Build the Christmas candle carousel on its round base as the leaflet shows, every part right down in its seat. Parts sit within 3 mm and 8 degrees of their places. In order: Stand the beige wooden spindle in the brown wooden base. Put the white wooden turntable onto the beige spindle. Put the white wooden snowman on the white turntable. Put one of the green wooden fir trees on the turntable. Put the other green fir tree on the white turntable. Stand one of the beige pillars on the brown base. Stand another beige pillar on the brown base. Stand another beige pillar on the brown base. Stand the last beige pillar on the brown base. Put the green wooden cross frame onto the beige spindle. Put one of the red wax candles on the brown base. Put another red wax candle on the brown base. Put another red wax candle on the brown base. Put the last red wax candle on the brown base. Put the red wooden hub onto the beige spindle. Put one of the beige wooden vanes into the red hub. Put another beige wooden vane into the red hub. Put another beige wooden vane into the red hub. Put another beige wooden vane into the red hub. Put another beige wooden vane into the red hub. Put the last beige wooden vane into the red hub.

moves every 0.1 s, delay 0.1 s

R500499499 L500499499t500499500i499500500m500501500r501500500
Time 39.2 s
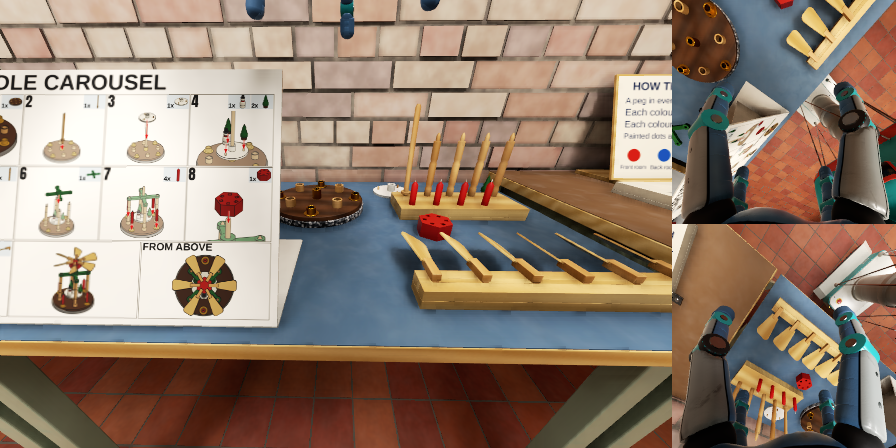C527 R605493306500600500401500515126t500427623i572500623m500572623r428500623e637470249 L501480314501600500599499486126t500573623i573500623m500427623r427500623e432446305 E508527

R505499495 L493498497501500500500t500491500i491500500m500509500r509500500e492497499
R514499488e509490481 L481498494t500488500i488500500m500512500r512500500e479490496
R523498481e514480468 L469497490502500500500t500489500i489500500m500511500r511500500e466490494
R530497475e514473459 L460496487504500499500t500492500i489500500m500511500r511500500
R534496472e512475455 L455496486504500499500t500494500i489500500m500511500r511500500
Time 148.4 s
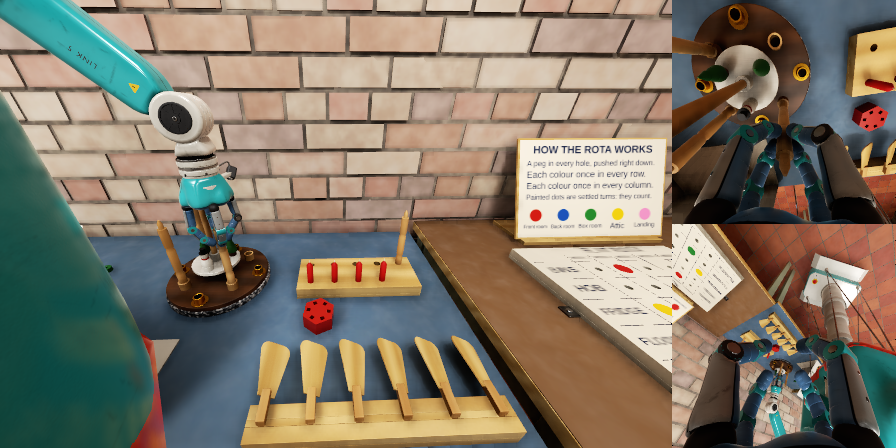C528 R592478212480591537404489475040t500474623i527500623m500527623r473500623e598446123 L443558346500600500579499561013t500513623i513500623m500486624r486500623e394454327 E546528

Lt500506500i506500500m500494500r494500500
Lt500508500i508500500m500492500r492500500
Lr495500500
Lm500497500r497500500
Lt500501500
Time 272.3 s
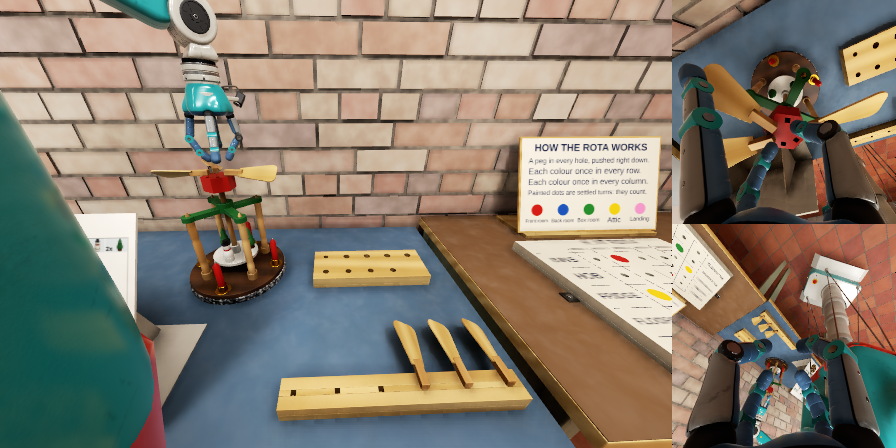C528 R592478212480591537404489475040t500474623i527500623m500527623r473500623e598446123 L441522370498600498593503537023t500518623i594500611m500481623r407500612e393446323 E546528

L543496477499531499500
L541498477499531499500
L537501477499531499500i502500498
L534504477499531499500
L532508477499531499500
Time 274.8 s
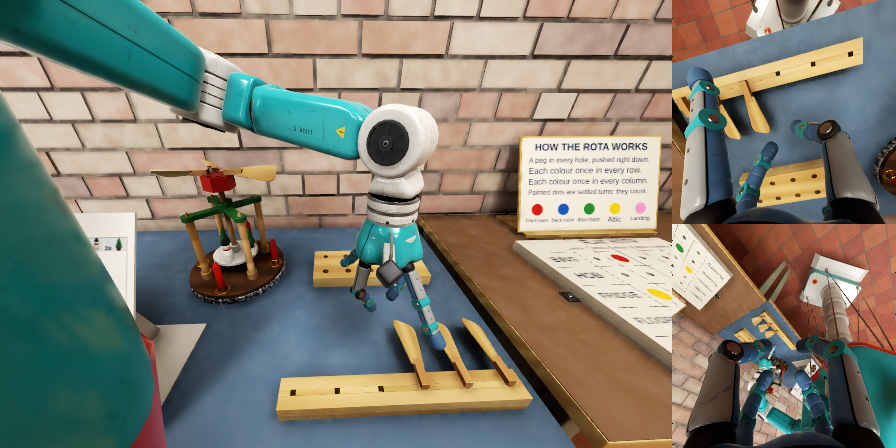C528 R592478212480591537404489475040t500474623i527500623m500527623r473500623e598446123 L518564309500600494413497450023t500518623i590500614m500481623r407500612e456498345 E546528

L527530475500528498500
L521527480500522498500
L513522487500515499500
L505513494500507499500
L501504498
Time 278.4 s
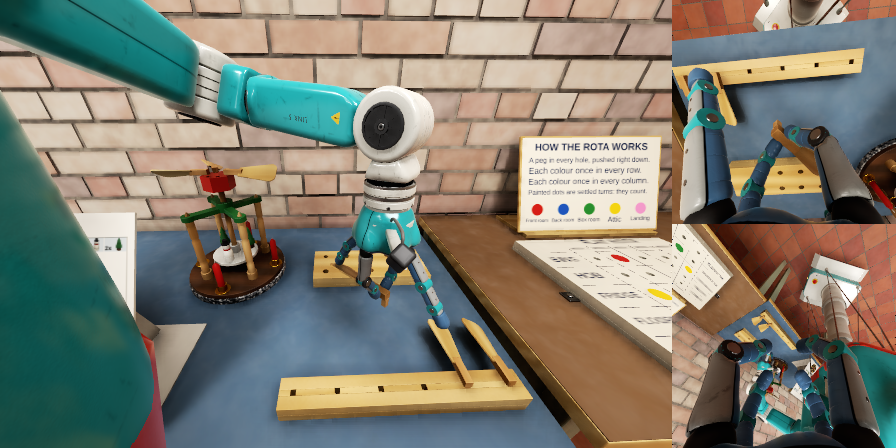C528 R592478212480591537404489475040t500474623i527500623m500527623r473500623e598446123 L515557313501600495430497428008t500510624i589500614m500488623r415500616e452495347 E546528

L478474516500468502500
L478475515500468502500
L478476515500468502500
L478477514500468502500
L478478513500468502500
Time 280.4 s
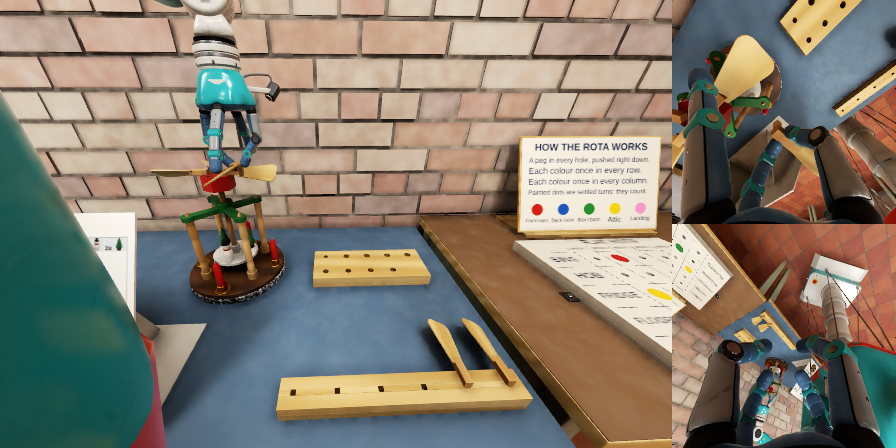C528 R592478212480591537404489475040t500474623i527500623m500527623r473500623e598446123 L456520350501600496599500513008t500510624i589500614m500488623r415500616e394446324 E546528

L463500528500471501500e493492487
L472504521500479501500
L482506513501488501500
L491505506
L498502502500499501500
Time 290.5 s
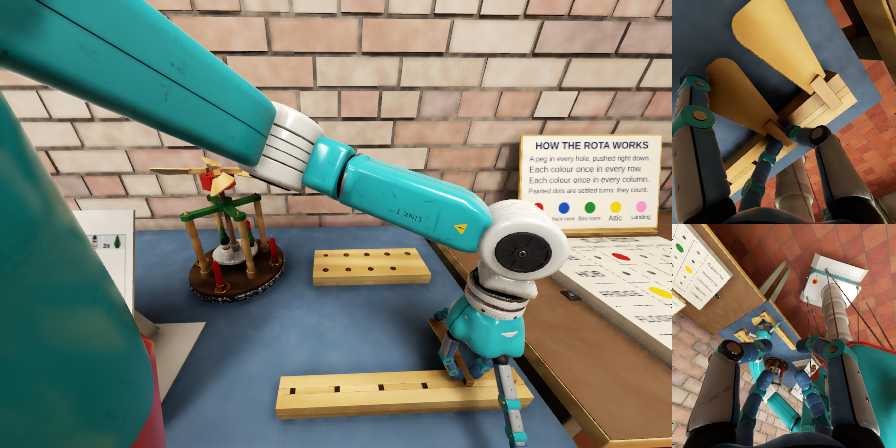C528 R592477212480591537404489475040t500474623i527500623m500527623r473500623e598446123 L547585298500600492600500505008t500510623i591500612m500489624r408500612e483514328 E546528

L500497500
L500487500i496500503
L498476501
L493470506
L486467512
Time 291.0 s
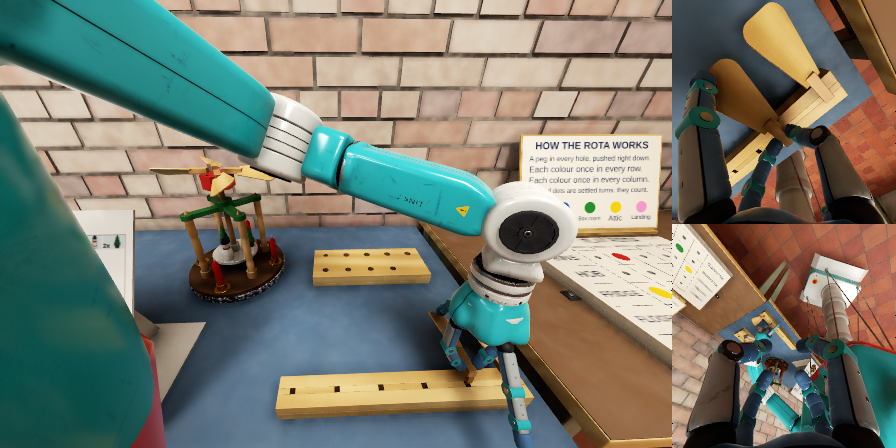C528 R592477212480591537404489475040t500474623i527500623m500527623r473500623e598446123 L547578298500600493600500505008t500510624i587500616m500489624r410500614e482511330 E546528

L478467520
L472468526
L468471529
L467472529
L467474529500501501500
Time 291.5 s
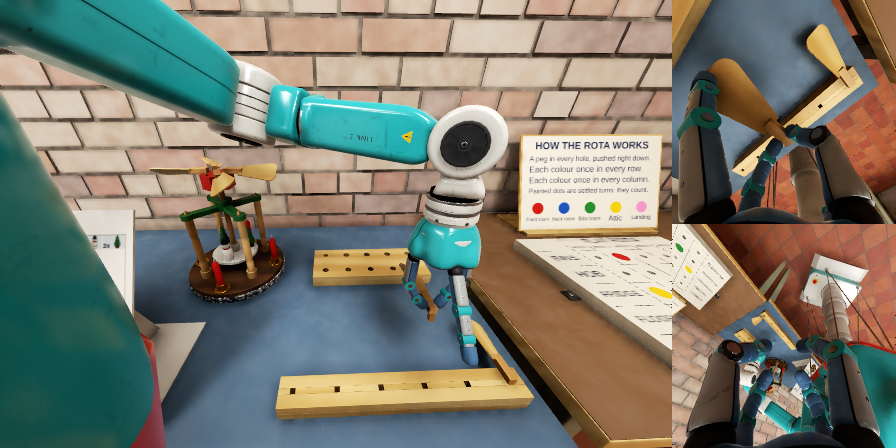C528 R592477212480591537404489475040t500474623i527500623m500527623r473500623e598446123 L533561311500600493600500505008t500510624i586500616m500489624r410500614e469501341 E546528

L467474529
L466474529501503500500
L466474529501505500500
L466473528501507500500
L466472527501507500500
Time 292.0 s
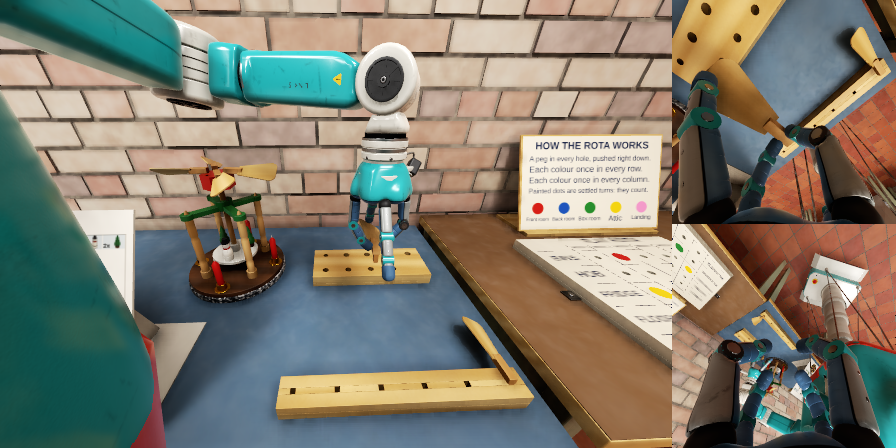C528 R592477212480591537404489475040t500474623i527500623m500527623r473500623e598446123 L514547328500600494600500499008t500510624i586500616m500489624r410500614e447489348 E546528

L466472526501508501500
L465472526501508501500
L465472526501508500500
L464473525501509500500
L463473524502510500500
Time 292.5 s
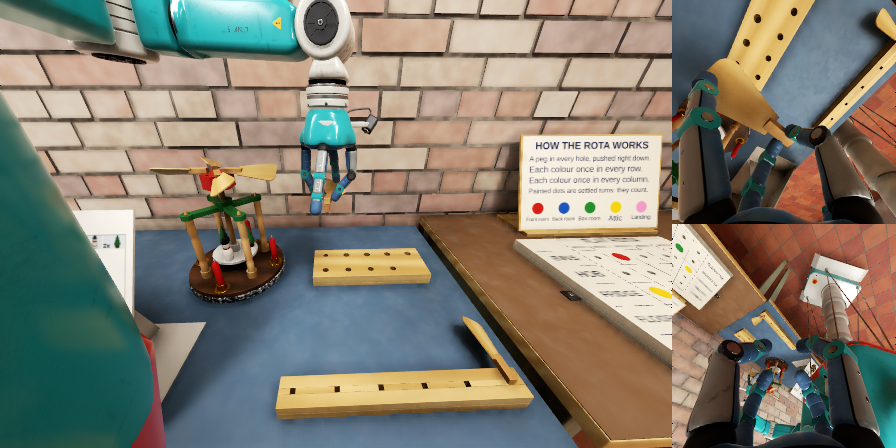C528 R592477212480591537404489475040t500474623i527500623m500527623r473500623e598446123 L495532342499600496599500483008t500510624i586500616m500489624r410500614e426475347 E546528

L462474525502509500500
L461478525501509500500
L460481525501509500500
L458484524501509500500
L457487524501508500500
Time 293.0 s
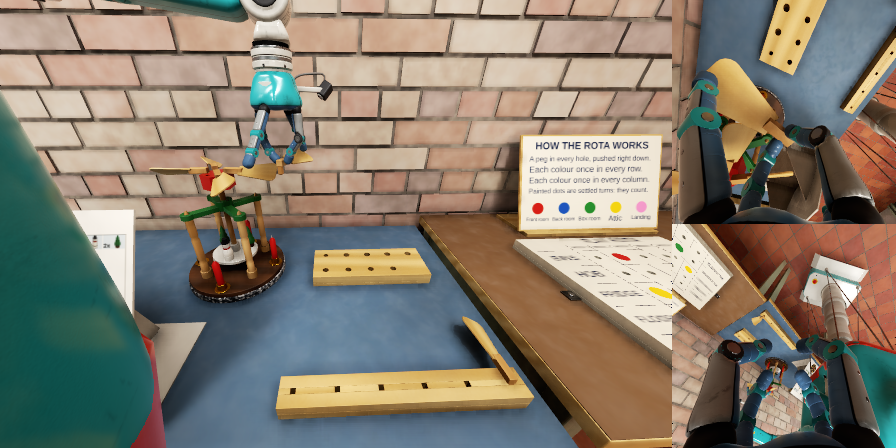C528 R592477212480591537404489475040t500474623i527500623m500527623r473500623e598446123 L473520356499600499594501466008t500510624i586500616m500489624r410500614e407460338 E546528

L456492524502508500500
L455497524502508500500
L456501523501507500500
L459503521501506500500
L469507515
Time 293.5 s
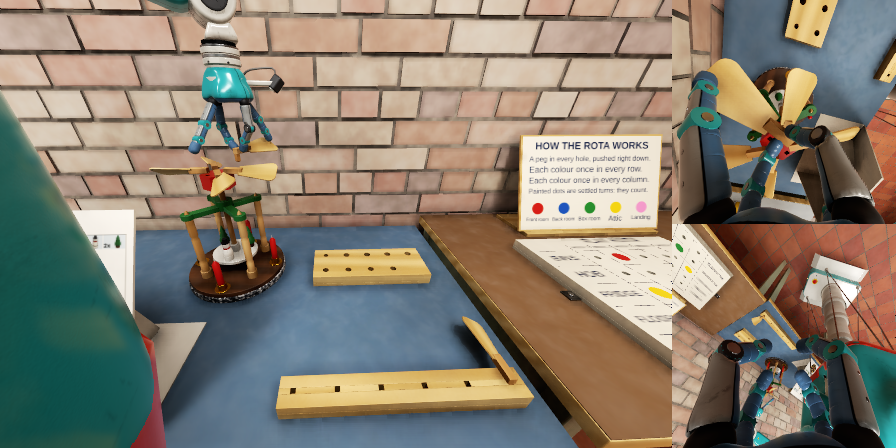C528 R592477212480591537404489475040t500474623i527500623m500527623r473500623e598446123 L449518369499600502588501453008t500510624i586500616m500489624r410500614e395448326 E546528

L482509509501502501500
L492506504
L498502501
L499500500500500500500
L500499499
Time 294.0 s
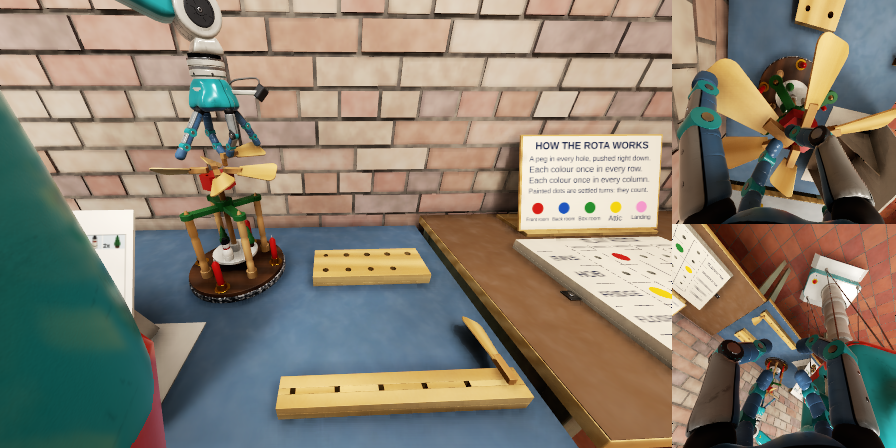C528 R592477212480591537404489475040t500474623i527500623m500527623r473500623e598446123 L442521373499600503587502450008t500510624i586500616m500489624r410500614e394446323 E546528

L500499499
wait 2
L499500499499500499500
L498502498
L498503498499499499500
L499502499
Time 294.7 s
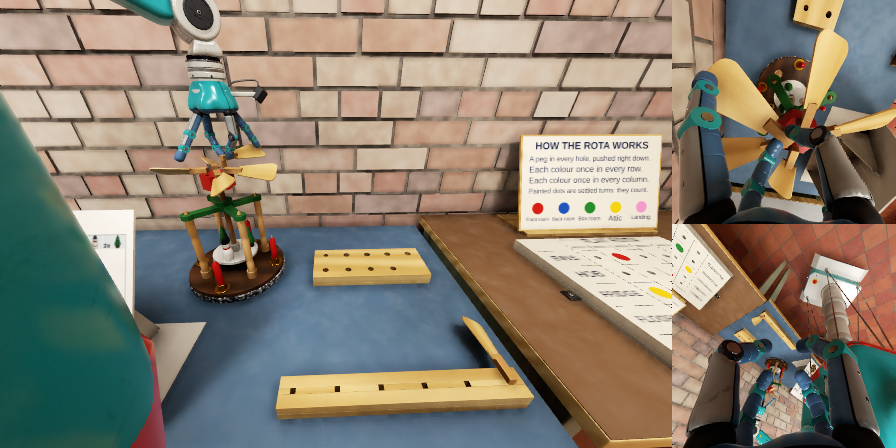C528 R592477212480591537404489475040t500474623i527500623m500527623r473500623e598446123 L442522372500600502587501450008t500510624i586500616m500489624r410500614e394446323 E546528

L499502500500500499500
L500504500
L500504500
L499504500
L499505500
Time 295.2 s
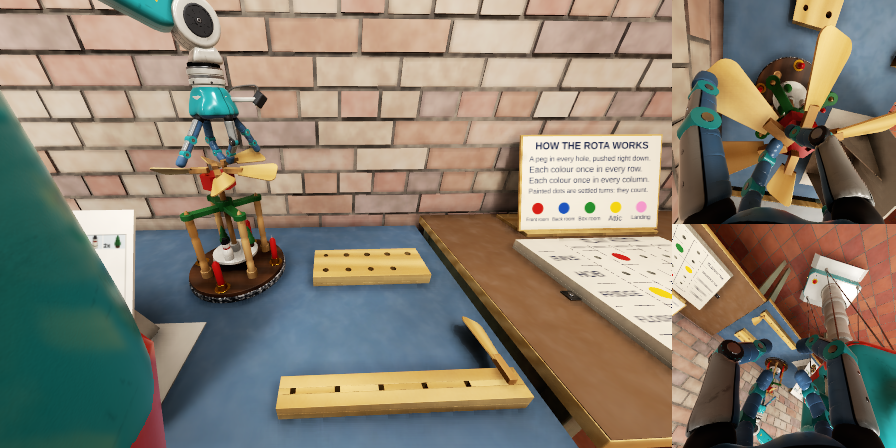C528 R592477212480591537404489475040t500474623i527500623m500527623r473500623e598446123 L442524372501600502587500451008t500510624i586500616m500489624r410500614e394446323 E546528

L500505499
L500504499
L499504500
hold
hold
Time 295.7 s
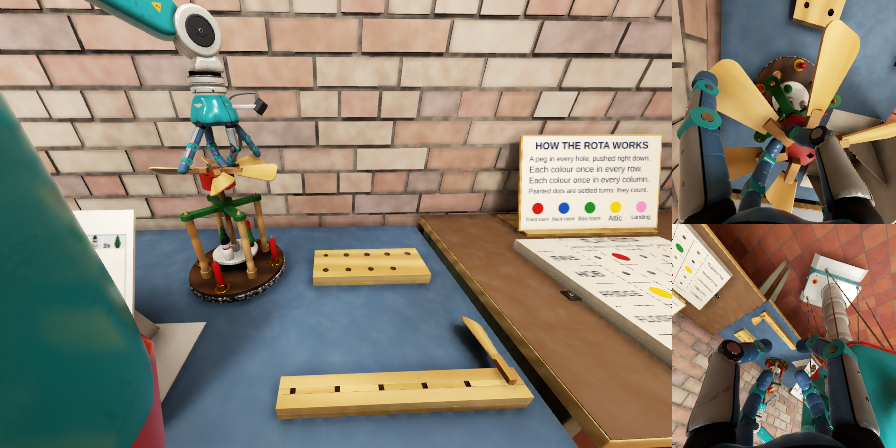C528 R592477212480591537404489475040t500474623i527500623m500527623r473500623e598446123 L442527373501600501587500451008t500510624i586500616m500489624r410500614e394447324 E546528

Li499500500m500506497
Lt500498499m500503499
L500498500t500501500i501500500m500499500
Lt500502500i501500500m500498500
Lt500503500m500497500
Lt500504500m500496500
Lt500506500i503500498m500494500r498500498
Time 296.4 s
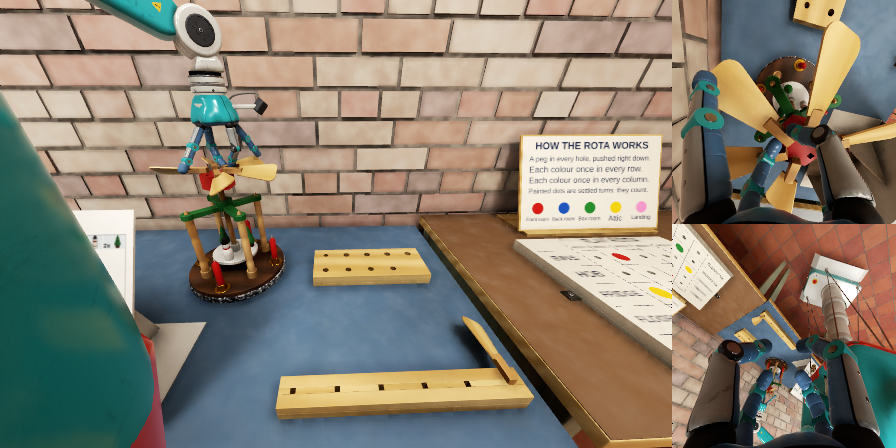C528 R592477212480591537404489475040t500474623i527500623m500527623r473500623e598446123 L442527373501600502587500451012t500513624i586500616m500487624r410500614e394447324 E546528

Li507500495r496500497
Li508500494m500497499
Lr494500495
Li504500496r497500497
Li503500497r497500497
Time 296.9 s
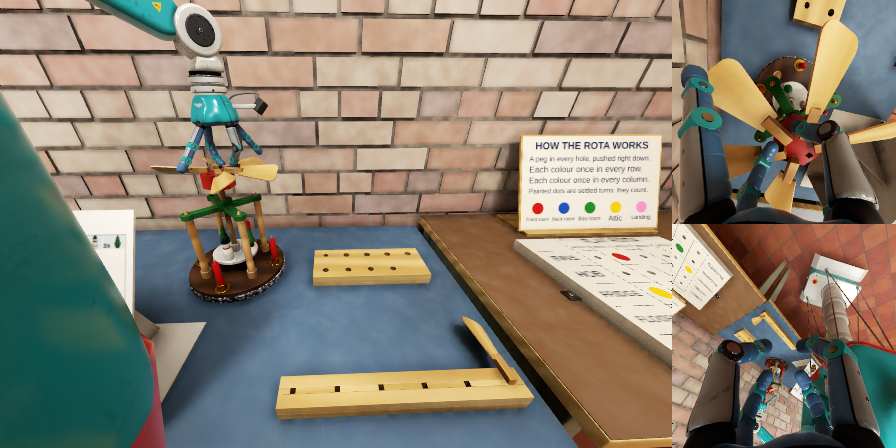C528 R592477212480591537404489475040t500474623i527500623m500527623r473500623e598446123 L442527373501600502587500451023t500518624i593500611m500482623r407500611e394447324 E546528

hold
Li503500497
hold
L500497499
L500490499
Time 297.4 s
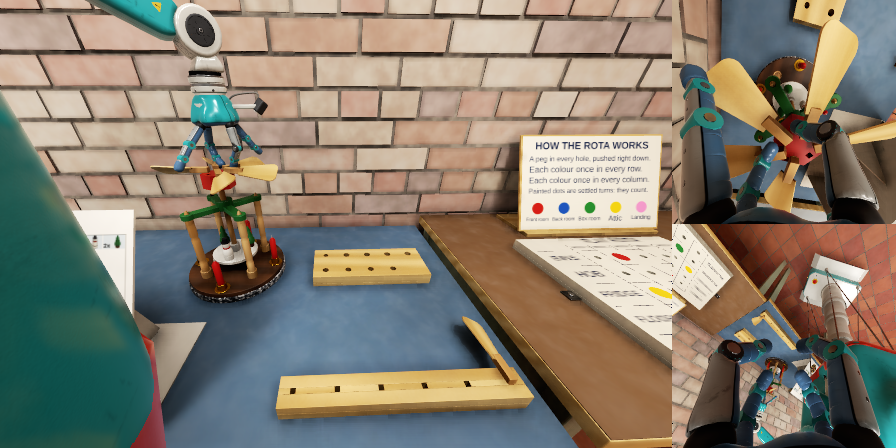C528 R592477212480591537404489475040t500474623i527500623m500527623r473500623e598446123 L442527373501600501587500451023t500518624i593500611m500482623r404500609e394447324 E546528

L502484497
L511484487
L523488476500502500500
L532492469500508500500
L537496465500515500500
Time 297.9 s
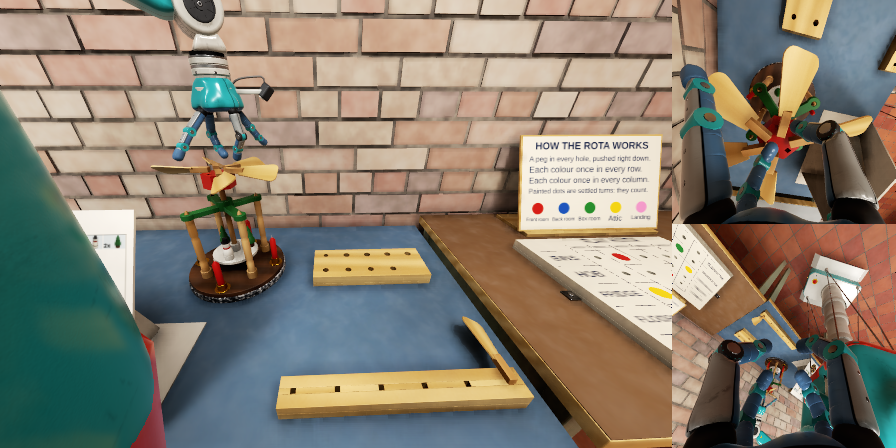C528 R592477212480591537404489475040t500474623i527500623m500527623r473500623e598446123 L449521365501600502586500448023t500518624i593500611m500481623r404500609e394445323 E546528

L540500465500520500500
L541503467500522499500
L542507469499524499500
L543511471499526499500e527530529
L544516475500528499500e533531529
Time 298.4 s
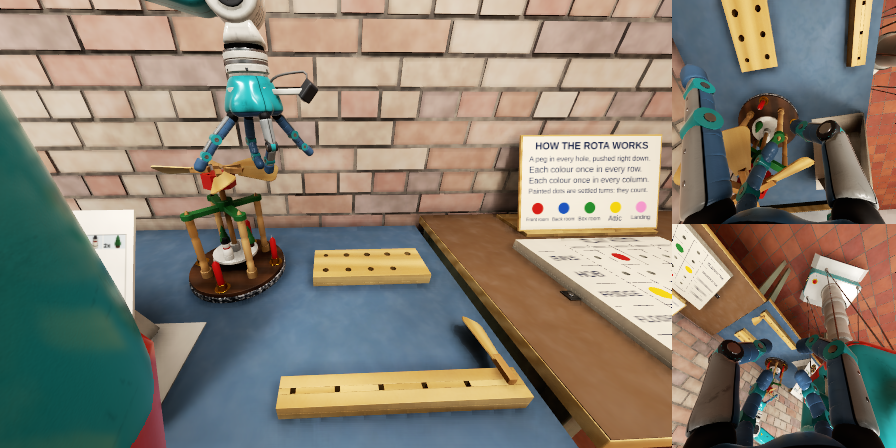C528 R592477212480591537404489475040t500474623i527500623m500527623r473500623e598446123 L472523347502600501558499419023t500518624i593500611m500481623r404500609e399455332 E546528

L544519477500529499500
L543521478499530499500
L543523480499531499500
L543525481500532498500
L542525481500532498500
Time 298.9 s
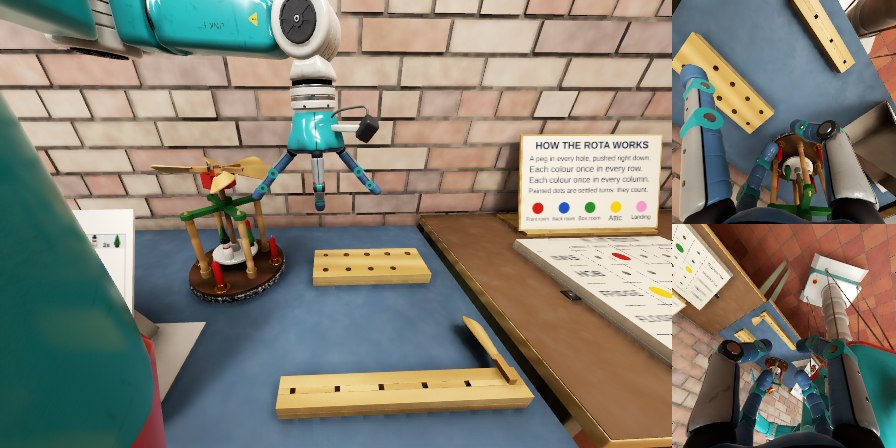C528 R592476212480591537404489475040t500474623i527500623m500527623r473500623e598446123 L496535335503600498504498400023t500518624i593500611m500481623r404500609e421474346 E546528

L541525481500531499500
L541526481500531499500
L541526480500532498500
L541525479500532498500
L540525478500531498500
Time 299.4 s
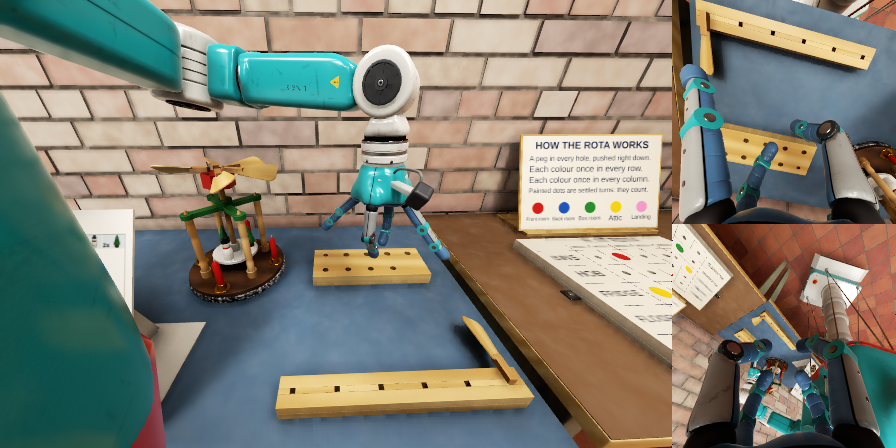C528 R592477212480591537404489475040t500474623i527500623m500527623r473500623e598446123 L519550324503600496446498416023t500518624i593500611m500481623r404500609e447490348 E546528

L540525477500530498500
L540524476501529499500
L540524475501528499500
L540523474500527498500
L539523474500525499500
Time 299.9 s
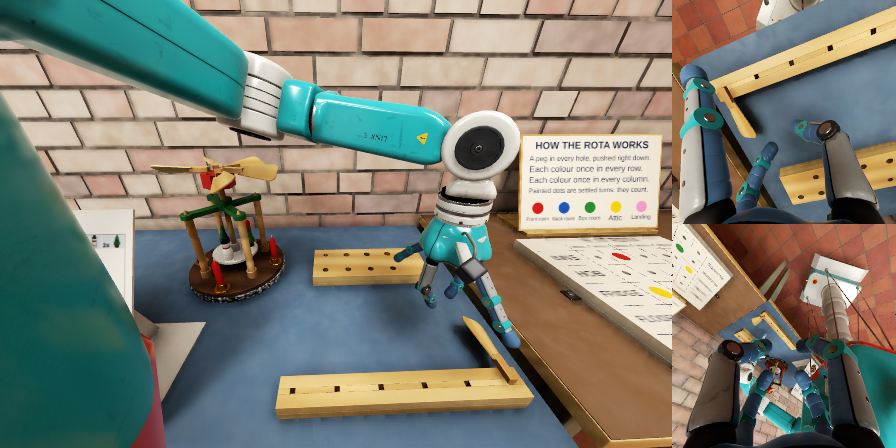C528 R592477212480591537404489475040t500474623i527500623m500527623r473500623e598446123 L542565311502600494409499458023t500518624i593500611m500481623r404500609e472499341 E546528

L538523474500523499500
L536522474500521499500
L528519479500515499500
L518515486500509499500
L508508493500505499500
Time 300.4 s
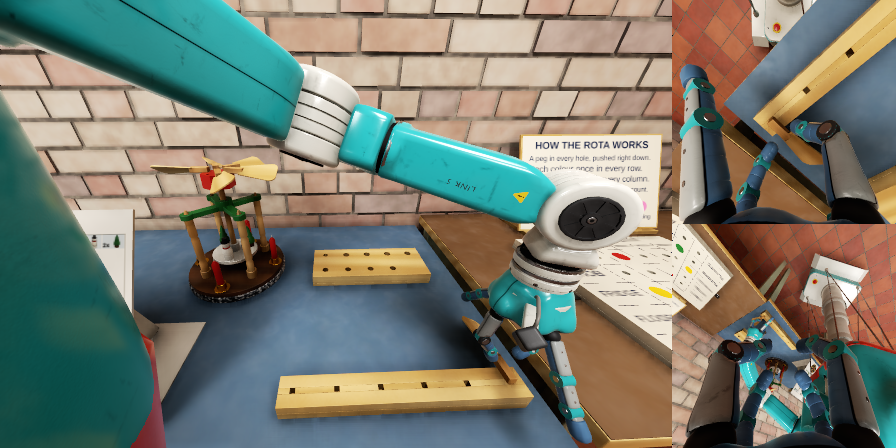C528 R592477212480591537404489475040t500474623i527500623m500527623r473500623e598446123 L560578299500600493400500494023t500518624i593500611m500481623r404500609e493505325 E546528

L502502498
L500500500
hold
hold
hold
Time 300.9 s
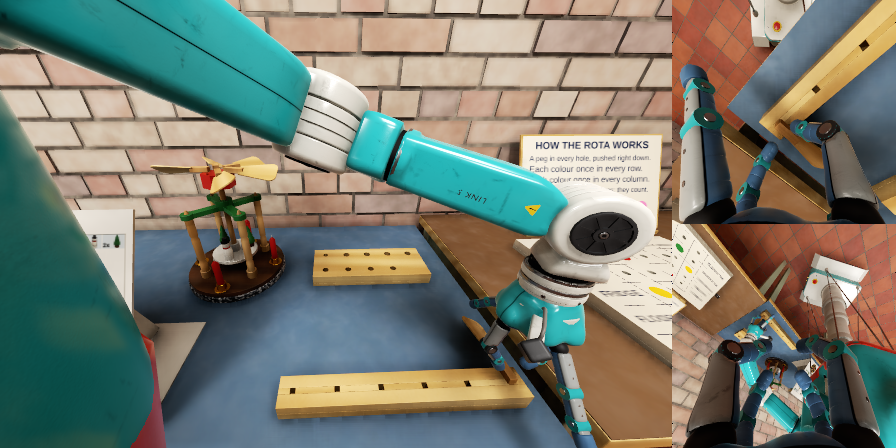C528 R592477212480591537404489475040t500474623i527500623m500527623r473500623e598446123 L562579298500600493400500497023t500518624i593500611m500481623r404500609e496506322 E546528

L501503501
L502507503501499500500
L501511502
L500513500
L499508499
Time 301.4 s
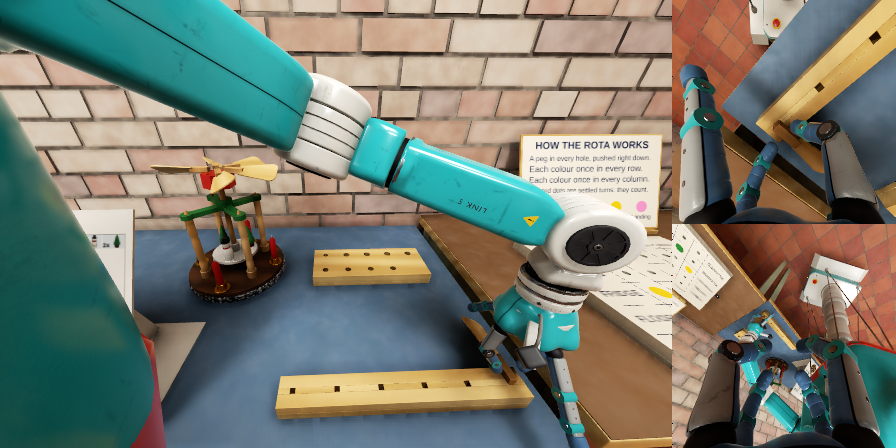C528 R592477212480591537404489475040t500474623i527500623m500527623r473500623e598446123 L563584299500600494400500496023t500518624i593500611m500481623r404500609e496507321 E546528

hold
L500499500
Lt500495499m500503500
Lt500494499m500504500
Lt500494500
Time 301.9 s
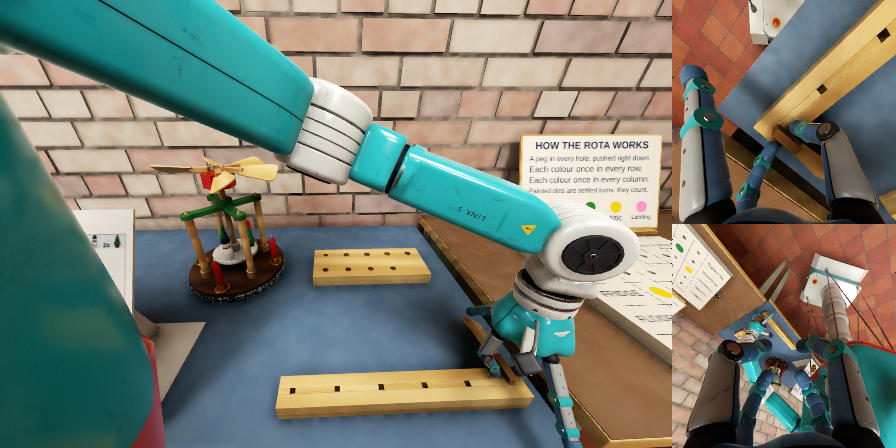C528 R592477212480591537404489475040t500474623i527500623m500527623r473500623e598446123 L563585299500600494400500496020t500516623i593500611m500482623r404500609e497508320 E546528

Lt500495500m500504500
Lt500496500m500504500
Lt500495500m500504500
Lt500500499m500505500
Lt500499499m500501500
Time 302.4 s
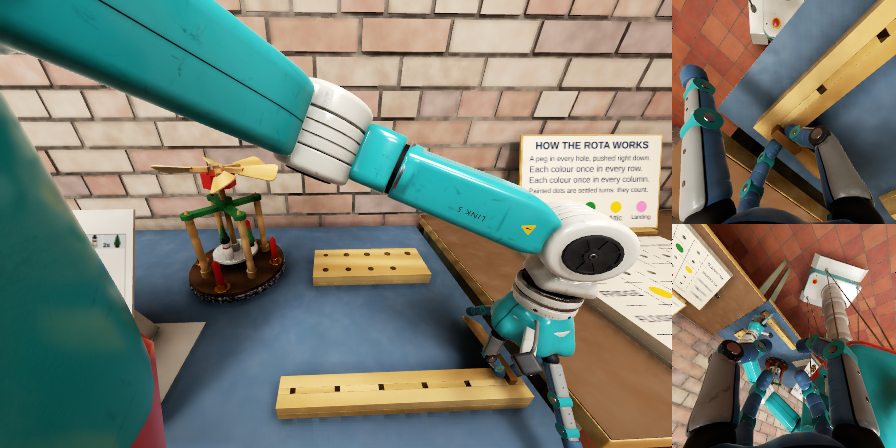C528 R592477212480591537404489475040t500474623i527500623m500527623r473500623e598446123 L563585299500600494400500496009t500510624i593500611m500487623r404500609e497508320 E546528

Lt500495497i502500498m500505497r502500502
Li500500499r504500503
Li499500501r505500504
Lr505500504
Li499500500m500505498r504500503
Lr504500503
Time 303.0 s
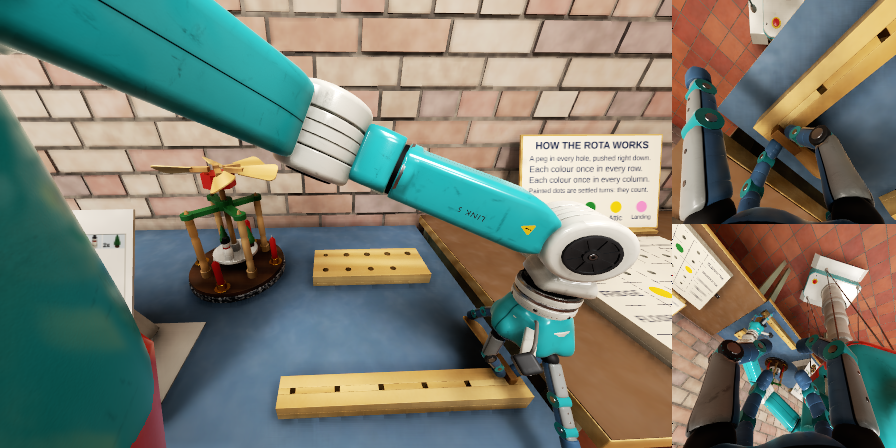C528 R592477212480591537404489475040t500474623i527500623m500527623r473500623e598446123 L563585299500600494400500496008t500510623i591500613m500488623r409500613e497508320 E546528

Lr505500503
L500497500i496500503r504500503
L500488500
L498478500
L492474503499496500500
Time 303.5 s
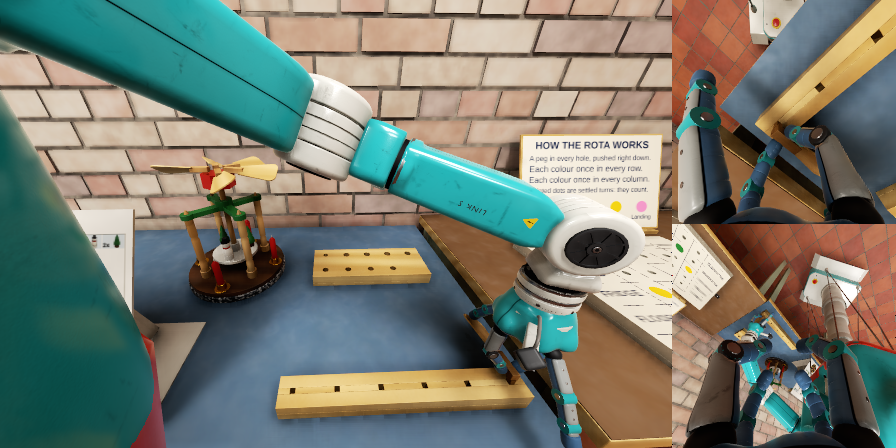C528 R592477212480591537404489475040t500474623i527500623m500527623r473500623e598446123 L563582299501600494400500496008t500510623i587500616m500488623r414500616e496507320 E546528

L485474508500492501500
L477469512500488501500
L470463515500483501500
L466461518500480501500
L465462518500479502500e465486525
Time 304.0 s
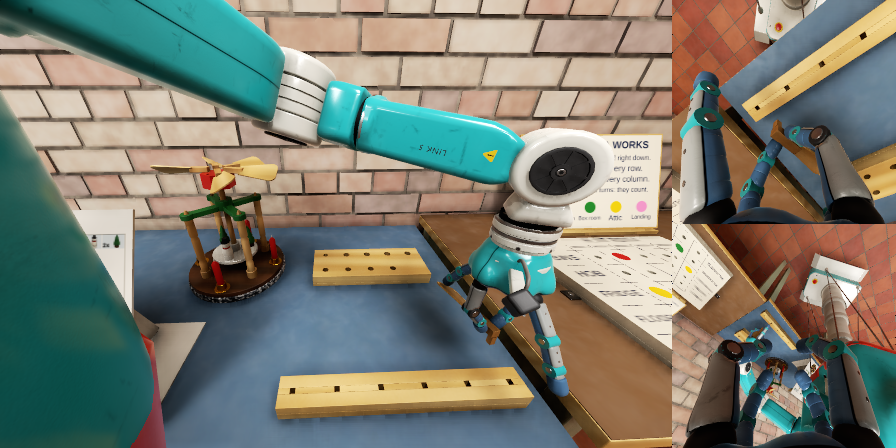C528 R592477212480591537404489475040t500474623i527500623m500527623r473500623e598446123 L551565305501600494404500473008t500510623i585500617m500488623r414500617e487500333 E546528

L465463518500477502500
L465464518500476502500
L464465518500475502500
L462465518500474503500
L461466519500473503500
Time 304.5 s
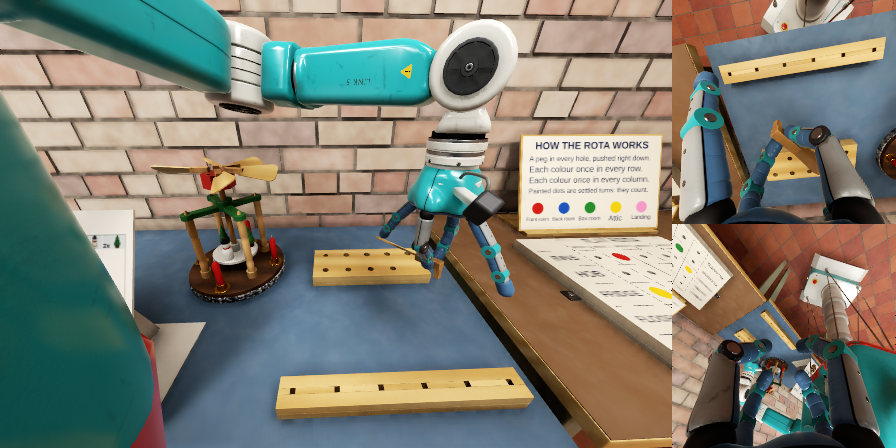C528 R592477212480591537404489475040t500474623i527500623m500527623r473500623e598446123 L532545315501600495425497434008t500510623i585500617m500488623r414500617e467491345 E546528

L461468519500472502500
L460470519500472502500
L459472520500472503500
L458474520500471503500
L457476520500471503500
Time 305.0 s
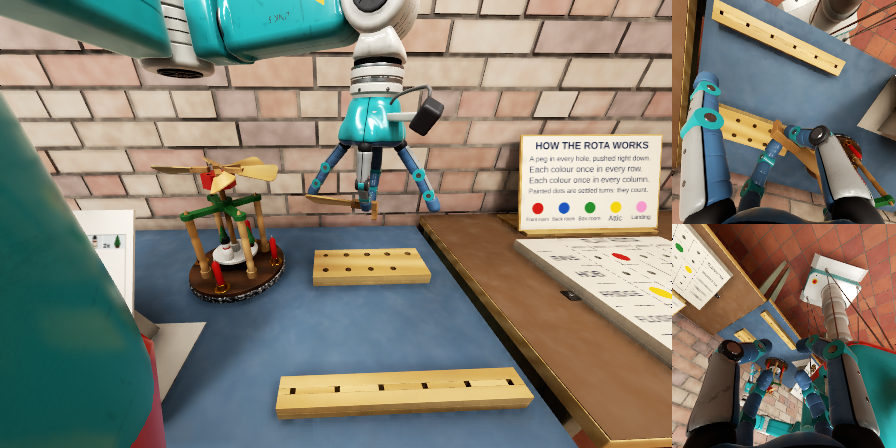C528 R592477212480591537404489475040t500474623i527500623m500527623r473500623e598446123 L509529326499600495470496405008t500510623i585500617m500488623r414500617e444479350 E546528

L455479521500471502500
L454481522500472502500
L454484522500472503500
L453487522500473503500
L453490522501473502500
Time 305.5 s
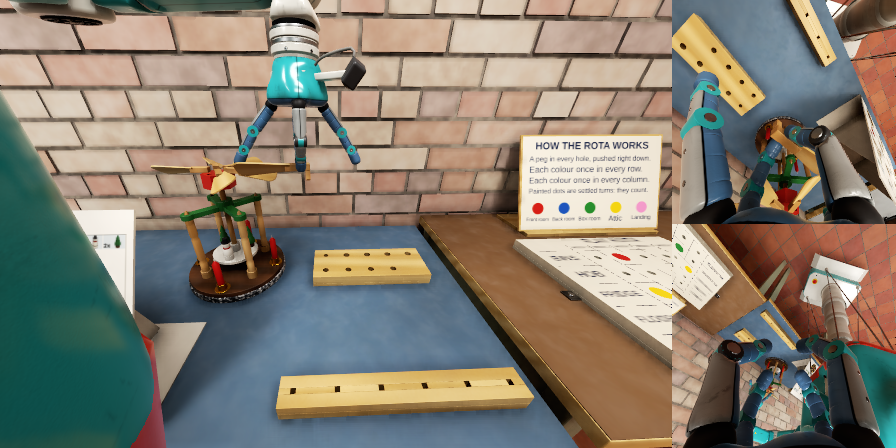C528 R592477212480591537404489475040t500474623i527500623m500527623r473500623e598446123 L484519338498600495525496403008t500510623i585500617m500488623r414500617e416465344 E546528

L452492522501474502500
L452494522500475502500
L452497522500476502500
L451499522501478502500t500496499m500506497
L452501522501479502500
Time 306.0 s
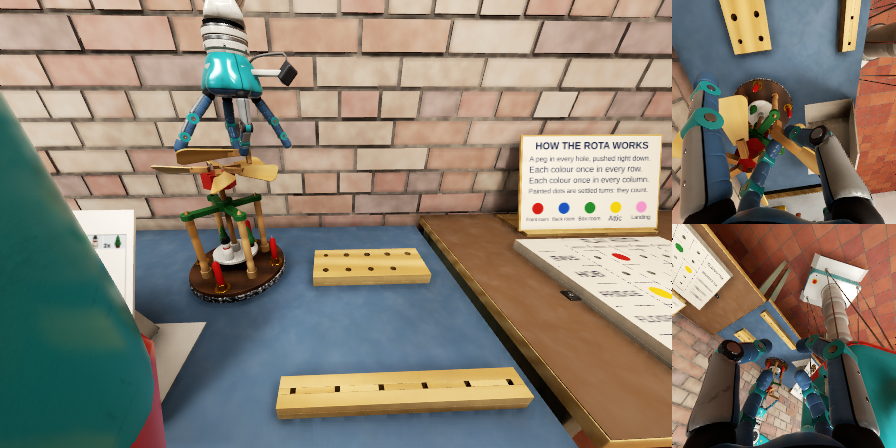C528 R592477212480591537404489475040t500474623i527500623m500527623r473500623e598446123 L458516351497600495567498426008t500510623i585500617m500488623r414500617e396449327 E546528

L453504522500481501500
L456506520500484501500e492490484
L468509515501488501500
L481511509501493501500
L491508503
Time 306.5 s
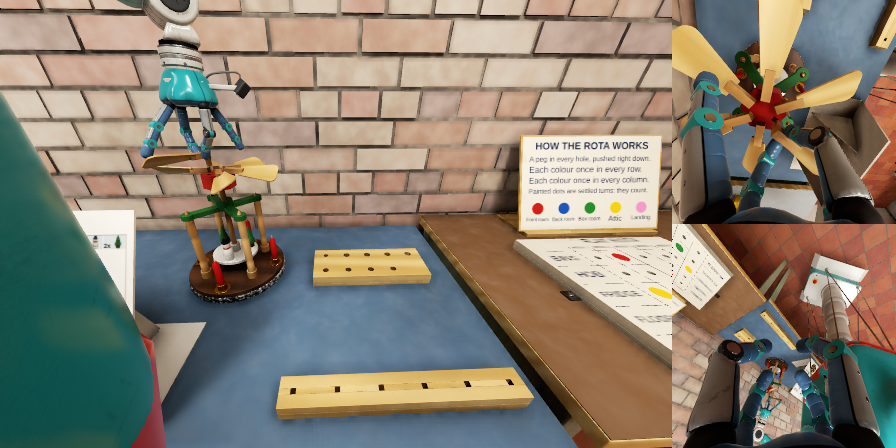C528 R592477212480591537404489475040t500474623i527500623m500527623r473500623e598446123 L436520361497600495586500449008t500510624i585500617m500488623r414500617e390440316 E546528

hold
L500499500500500500500
L500499500
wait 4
L501501499498499500500
L502503498496499501500
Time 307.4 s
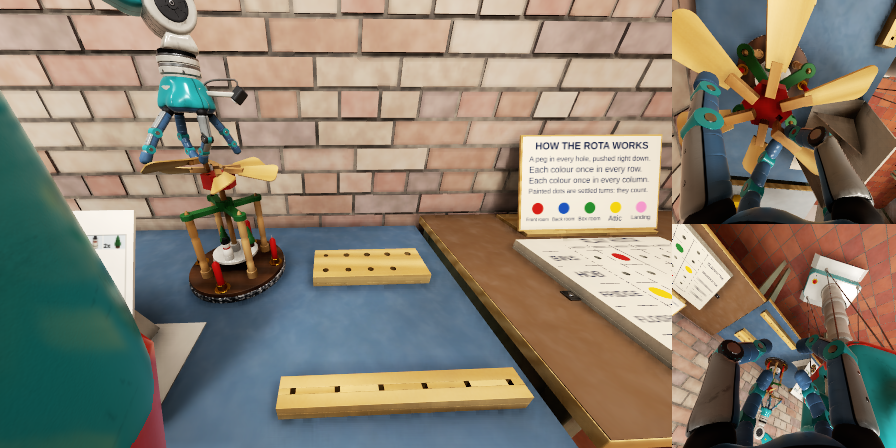C528 R592477212480591537404489475040t500474623i527500623m500527623r473500623e598446123 L435522361497600495587500450008t500510624i585500617m500488623r414500617e390440316 E546528

L502503499
L500503499
L499503499
L499504499501500499500
L499504499
